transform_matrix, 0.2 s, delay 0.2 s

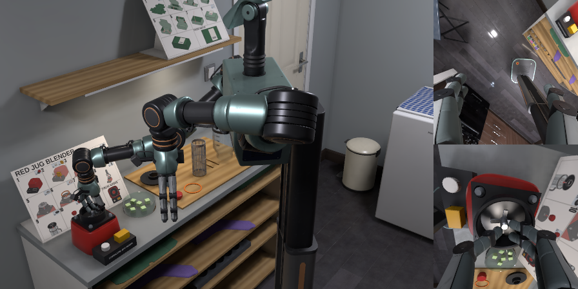R 625 -175 143, 0 -17 -99, 83 -55 9, 10, tips 0 -14 145, 12 13 147, -12 12 146. L 314 327 505, 0 0 -100, 0 -100 0, 126, tips 0 75 145, 12 -74 147, -12 -74 147. Base. Camera 268 1301 1158, -7 -88 -46, -100 9 -2
right matrix: 0.554 0.833 -0.004 0.625 0.820 -0.546 -0.172 -0.175 -0.145 0.092 -0.985 0.143; gripper: 0.010; thumb: 0.000 -0.014 0.145; index: 0.012 0.013 0.147; middle: -0.012 0.012 0.146
left matrix: 1.000 0.000 -0.002 0.314 0.000 -1.000 0.000 0.327 -0.002 0.000 -1.000 0.505; gripper: 0.126; thumb: 0.000 0.075 0.145; index: 0.012 -0.074 0.147; middle: -0.012 -0.074 0.147
base: 0.000 0.000 0.000

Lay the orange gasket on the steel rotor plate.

right matrix: 0.553 0.833 -0.004 0.626 0.820 -0.546 -0.172 -0.175 -0.145 0.092 -0.985 0.146; gripper: 0.017; thumb: 0.000 -0.018 0.146; index: 0.012 0.016 0.146; middle: -0.012 0.016 0.146
left matrix: 1.000 0.000 -0.002 0.315 0.000 -1.000 0.002 0.327 -0.002 -0.002 -1.000 0.505
